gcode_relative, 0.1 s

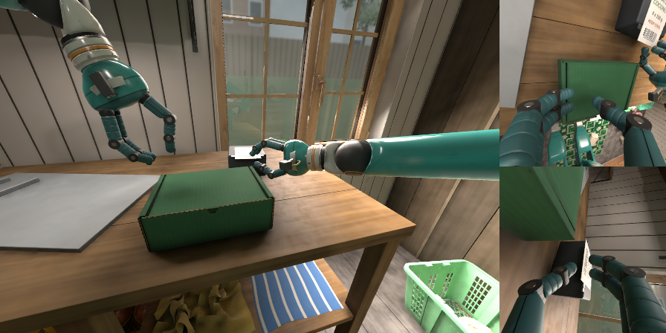R 630 -128 78, 70 68 -21, 16 13 98, 17, tips 0 -17 145, 12 17 146, -12 17 146. L 530 94 146, 0 -36 -93, 6 -93 36, 26, tips 0 22 145, 12 -21 147, -12 -20 146. Base. Head -11 23. Camera 196 -18 241, 90 -18 -39, -20 -98 0

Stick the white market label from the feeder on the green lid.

T1 G91 G1 X5.7 Y5.9 Z-0.5 A0.0 B0.0 C0.0 S11.9
T1 M100 (index) 0.0 -1.1 0.4
T1 M100 (middle) 0.0 -1.1 0.4
T2 G91 G1 X0.0 Y0.0 Z0.0 A0.0 B0.0 C0.0 S26.2
